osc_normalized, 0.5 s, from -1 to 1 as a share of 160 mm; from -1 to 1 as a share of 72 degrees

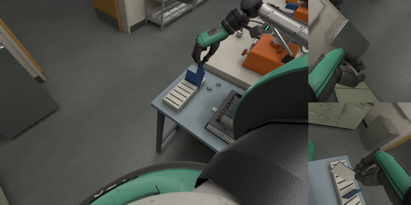R 388 -428 248, -1 1 -100, 46 89 1, 0, tips 15 42 124, 24 54 125, 6 54 125, -10 42 56, -22 42 51. L 363 429 278, 1 1 -100, -100 0 -1, 9, tips 14 -35 124, 23 -58 126, 6 -59 125, -10 -41 66, -21 -40 59. Base. Head -29 54. Camera 65 -35 631, 51 -28 -81, -48 -88 0

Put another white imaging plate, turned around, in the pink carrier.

[-0.263, -0.217, -0.009, -0.002, 0.006, -0.369, 1.00, 0.000, 0.000, 0.000, 0.000, 0.000, 0.000, 0.000, 0.000, 0.000, 0.000, 0.000, 0.000, 0.000, 0.000, 0.000, 0.000, 0.000, 0.000, 0.000, 0.000, 0.000, 0.82, 0.000, 0.000, 0.000, 0.000, 0.000, 0.000, 0.000, 0.000, 0.000, 0.000, 0.000, 0.000, 0.000, 0.000, 0.000, 0.000, 0.000, 0.000, 0.000, 0.000]
